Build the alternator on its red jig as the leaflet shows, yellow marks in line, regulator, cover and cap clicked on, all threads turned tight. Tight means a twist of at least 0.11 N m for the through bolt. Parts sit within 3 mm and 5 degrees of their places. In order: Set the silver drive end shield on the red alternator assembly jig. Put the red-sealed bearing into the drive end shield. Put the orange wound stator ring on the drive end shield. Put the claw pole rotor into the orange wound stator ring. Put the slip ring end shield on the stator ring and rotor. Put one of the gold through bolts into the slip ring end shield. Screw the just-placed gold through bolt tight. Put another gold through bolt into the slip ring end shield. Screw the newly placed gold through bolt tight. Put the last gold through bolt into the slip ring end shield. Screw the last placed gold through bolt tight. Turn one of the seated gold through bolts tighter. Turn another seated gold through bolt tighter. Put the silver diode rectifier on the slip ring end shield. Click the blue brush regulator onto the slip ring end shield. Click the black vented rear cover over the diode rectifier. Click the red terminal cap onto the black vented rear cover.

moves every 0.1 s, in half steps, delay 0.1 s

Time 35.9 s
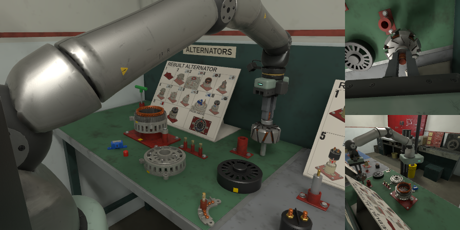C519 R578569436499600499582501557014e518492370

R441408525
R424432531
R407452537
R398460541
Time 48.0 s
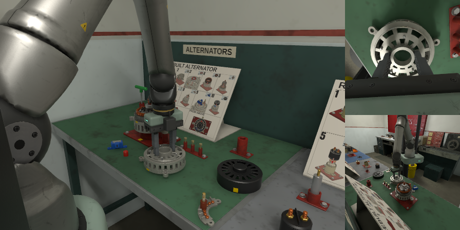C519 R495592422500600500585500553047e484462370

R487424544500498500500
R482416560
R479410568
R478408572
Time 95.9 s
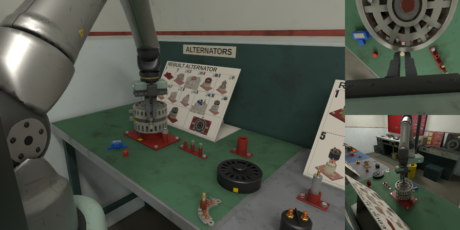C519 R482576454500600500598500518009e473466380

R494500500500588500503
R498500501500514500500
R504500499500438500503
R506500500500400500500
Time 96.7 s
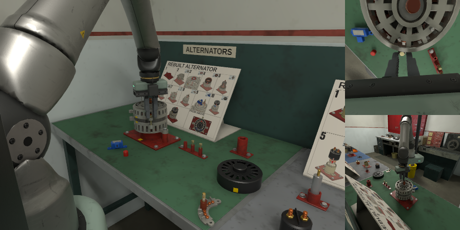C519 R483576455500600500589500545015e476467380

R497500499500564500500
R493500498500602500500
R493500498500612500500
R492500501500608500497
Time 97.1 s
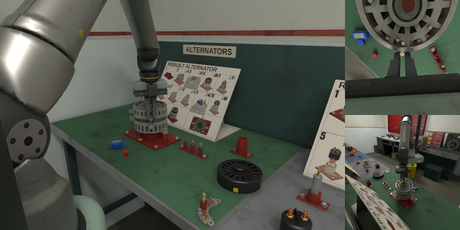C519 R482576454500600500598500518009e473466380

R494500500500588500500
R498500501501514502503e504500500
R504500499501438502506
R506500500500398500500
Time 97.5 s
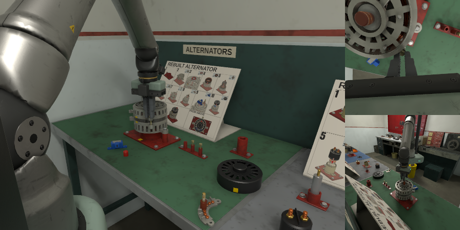C519 R481576454500600500594500466012e468466381

R506500500499388498500
R507500502500390500500
R505500502500410500493
R501500502500486500500
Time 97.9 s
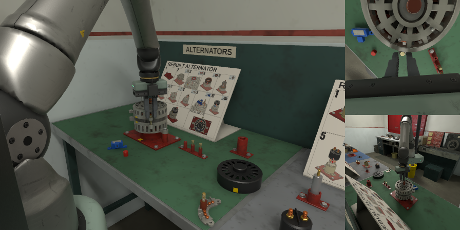C519 R483576454500600500589500545015e476467380

R496500500500564500500
R493500498500602500500
R493500498500612500497
R492500501500608500500
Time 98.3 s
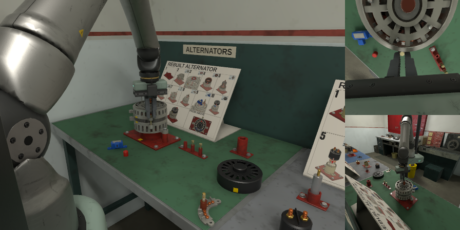C519 R482576454500600500598500518009e473466380

R494500502500588500503e476500505
R498500501500516500500
R504500499500444500508
R506500498501424502500
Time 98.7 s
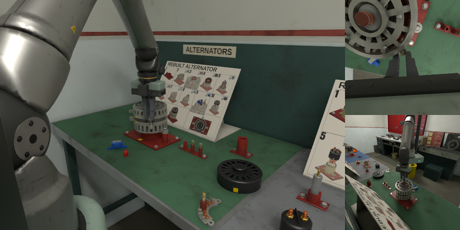C519 R481576455500600500594500466012e468466381

R504500499500436500500
R503500501500464500500
R500500500500488500500
hold
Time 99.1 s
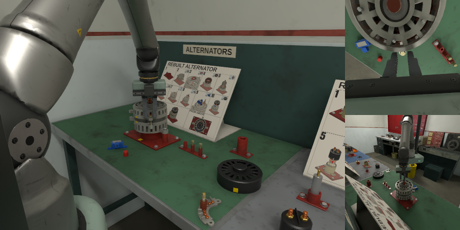C519 R482576454500600500599500511020e473466380

hold
R502474499
R507452497500502500530
R524454489500506500500
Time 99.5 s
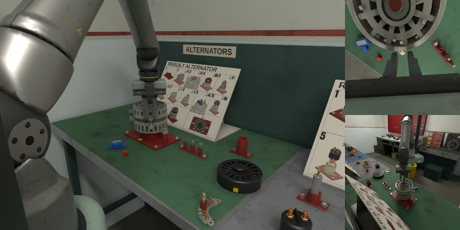C519 R482574454500600500599500511020e473465379

R544474481500512500500
R566502471498516501500
R578524464498520501500
R591540459500524500500
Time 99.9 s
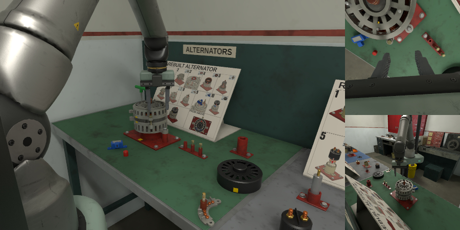C519 R491568450500600500600500503050e475462375

R600546454500526500500
R601546451500526500500
R596544455500524500500
R575534465500520500500
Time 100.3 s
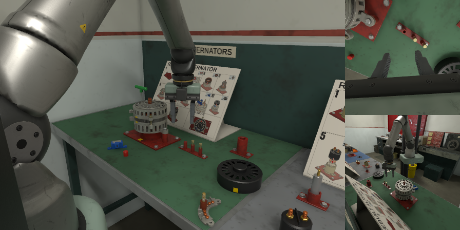C519 R513578440500600500599500484050e484465374

R551522476500514500500
R524510491
hold
R500500500
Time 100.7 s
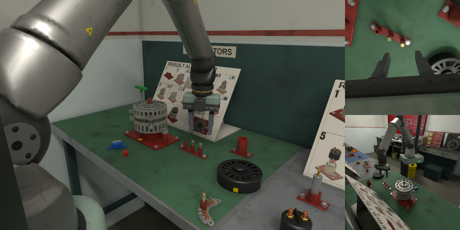C519 R525583434499600500596501473050e491468373

hold
R500504500500500500472
R500518500
R500534500
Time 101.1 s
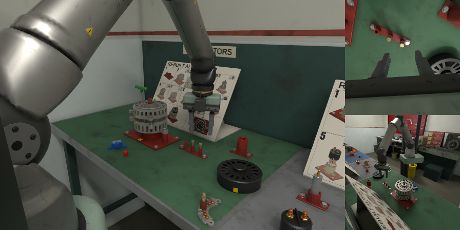C519 R525584435499600500596501473024e491469374

R500542500
R499542503
R500536500
R500526500501502497500
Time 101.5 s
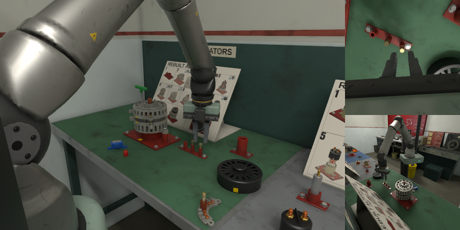C519 R525592435499600500596501473022e492472376

R500514500
R500504500500500500500
hold
R500500500500500500478
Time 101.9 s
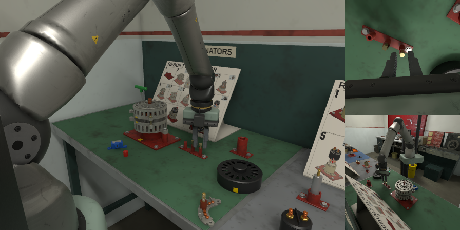C519 R525596435500600500596500473022e493474378

hold
hold
hold
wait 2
R498472501
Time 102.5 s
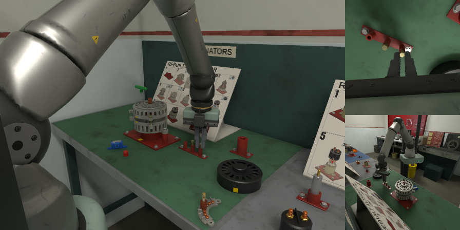C519 R525596435500600500596500473009e493474378

R495444504500502500500
R485426510500510500500
R469420520501518502500
R448424532500530500500e458468490
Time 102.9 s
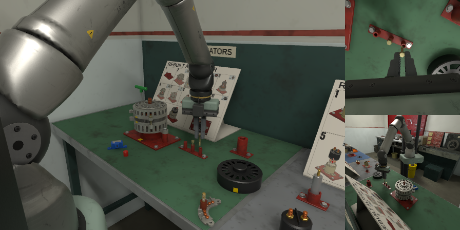C519 R523585436500600500595500469009e489469375

R433434544500542500500
R424440552498548501500
R418438555498550501500
R412440557500552500500
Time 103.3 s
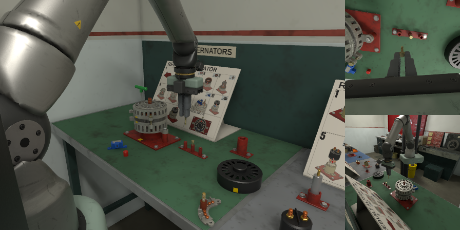C519 R509570445500600500582500443009e478463375

R412444557500554500500
R409454560500558500500
R406468563500560500500
R403482565502560499500
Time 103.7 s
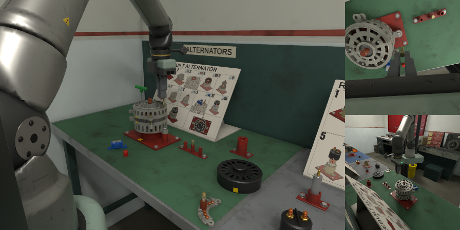C519 R490557458500600500551500414009e465463379

R402494563502560499500
R407500561501556502500
R420506554501550502500
R442526539500538500500
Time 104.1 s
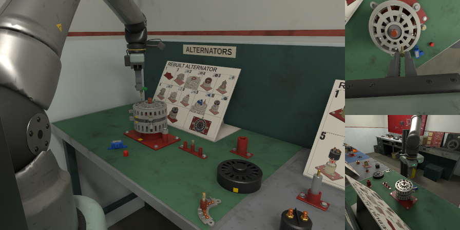C519 R466555473500600500504500400009e451472389

R461544526502526499500
R480550516502514499500
R493544505
R500526500
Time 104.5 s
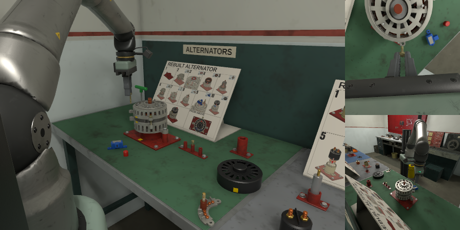C519 R459563478500600500487500401009e447477393

R500508500
hold
hold
hold
R500504500
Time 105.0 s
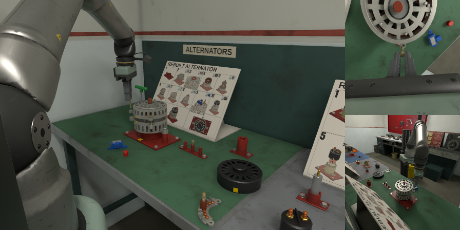C519 R458566478500600500487500401009e447479393

R499508498
R499510498
R500510500
R502512499
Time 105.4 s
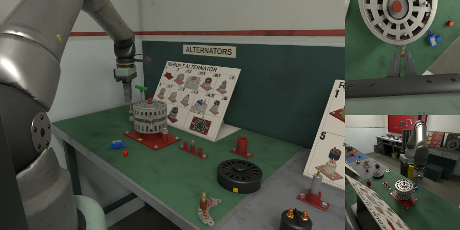C519 R458568478500600500487500401009e447479394

R501512497
R499510498
R498510501
R500510500
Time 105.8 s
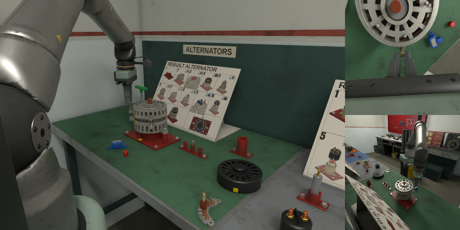C519 R458570478500600500487500401009e447480394

R500510500
R500510500
R500512500
R500510500
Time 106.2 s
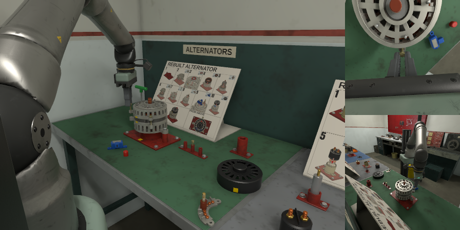C519 R458573478500600500487500401009e447481395

R500510500
R500510500
R500510500
R500510500
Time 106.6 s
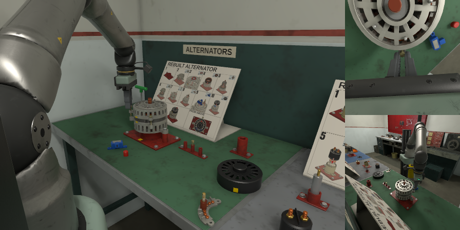C519 R458575478500600500487500401009e447481395

R500510500
R500506500
hold
hold
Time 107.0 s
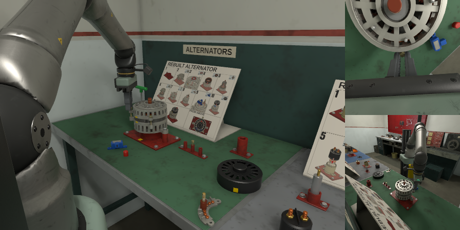C519 R458576478500600500487500401009e447482396

R501502502500530500500
R501500504500558500500
R501500504500566500500
R501500504500558500510
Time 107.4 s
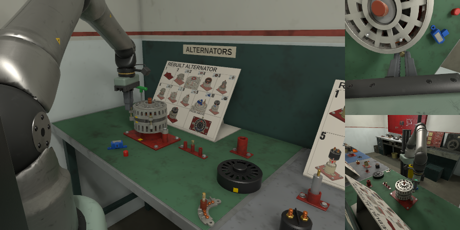C519 R459576479500600500454500411009e445483396

R500500500500506500503
R499500498500446500496
R500500496500410500500
R500500494500392500500
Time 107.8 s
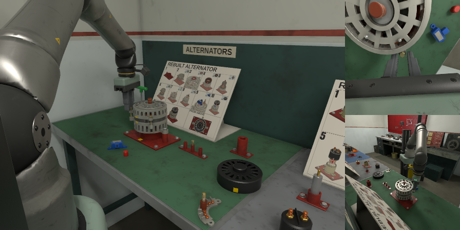C519 R459577478500600500480500402019e446483396

R499500492500392500500e534488494
R500500494500412500500
R500498500500486500493
R500500504498564501500
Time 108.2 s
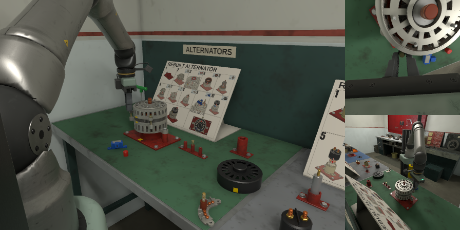C519 R459576477500600501536500407015e451481395

R498502505498600501500
R500502506500612500500
R503502507502610499497
R502500506502590499500
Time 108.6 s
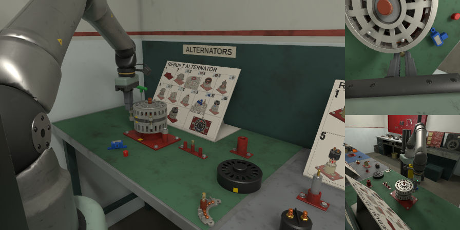C519 R459576478500600500463500407009e447483396

R501500502500516500503
R497500497500436500506
R498500494500398500500
R500500494500388500500
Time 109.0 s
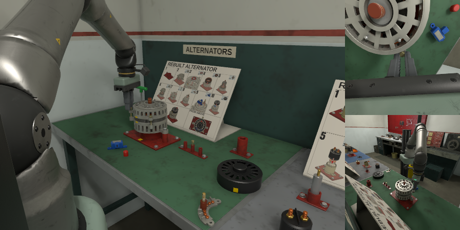C519 R459576478500600500480500402009e447483396

R500500494500392500500
R500500496500410500497
R500500500500486500493
R500500504500564500500
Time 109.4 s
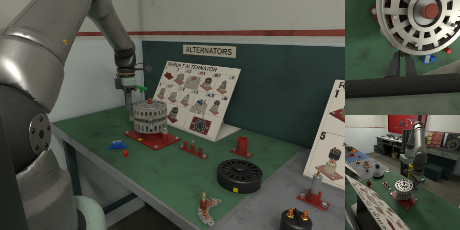C519 R459576477500600500537500407010e451481395

R500500506500600500500
R500500506501612502500
R503500507500610500497e482510505
R502500506500588500500
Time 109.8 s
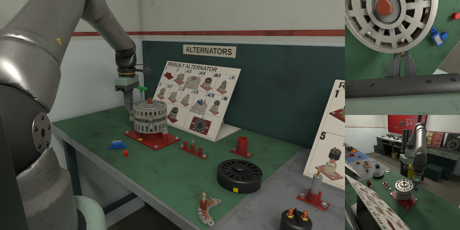C519 R459576479500600500453500412009e445483396

R501500502500514500503
R499500496500438500506
R498500494502398499500
R498500494502388499500
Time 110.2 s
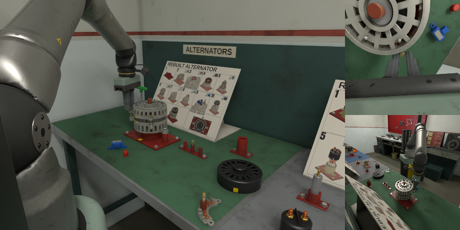C519 R459576478500600500469500405015e446483396

R500500494500392500500
R502500495498410501493
R501500497500486500500
R499500503500564500500
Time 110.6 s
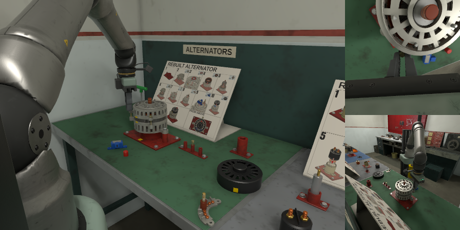C519 R459576477500600500532500405009e451481395

R498500505500600500500
R500500506500612500497
R502500506500610500500
R502500506500588500503
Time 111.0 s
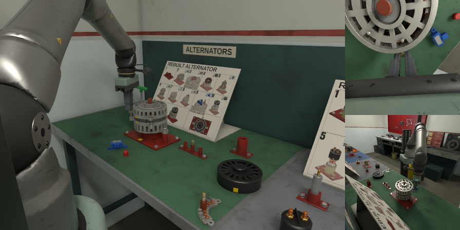C519 R459576478500600500462500407009e446483396

R501500502500514500500
R499500496500436500503
R498500494500398500500
R500500494500388500500
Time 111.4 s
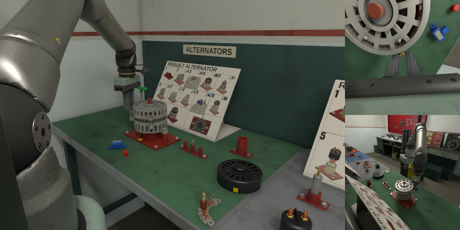C519 R458576478500600500480500402015e447483396

R500500494500392500500
R502500493500412500493
R500500500500486500500
R500500504500562500500e491506504
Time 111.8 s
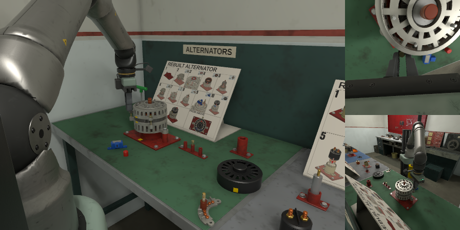C519 R459576477500600500536500407010e451481395

R500500506500602500500
R500500506500612500500
R503500507500608500497
R502500506500590500500
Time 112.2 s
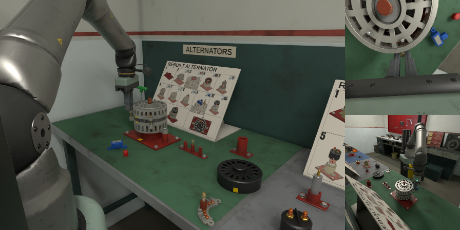C519 R459577478500600500463500407009e447483396

R501500502502514499503
R499500496502436499506
R498500494500398500500
R500500494500388500500
